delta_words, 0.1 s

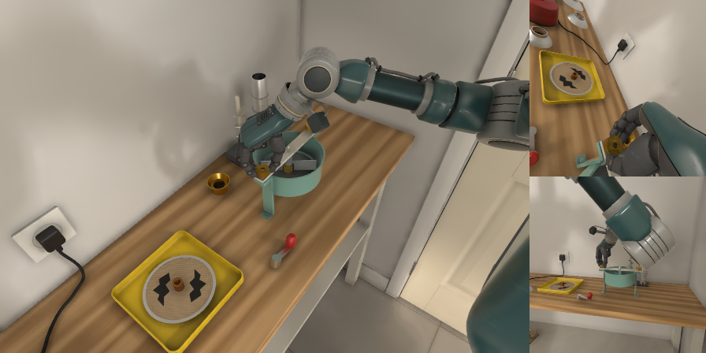R -26 486 505, 0 100 1, -100 0 -10, 20, tips 14 29 124, 24 65 125, 6 63 124, -10 41 58, -21 40 53. Base. Camera 640, -3 71 70, 100 4 0

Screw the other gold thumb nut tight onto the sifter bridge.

R left 1 up 1 near 1 cw 29 close 15t504516496i499493498m500495498r499501498l500501498 B500500500
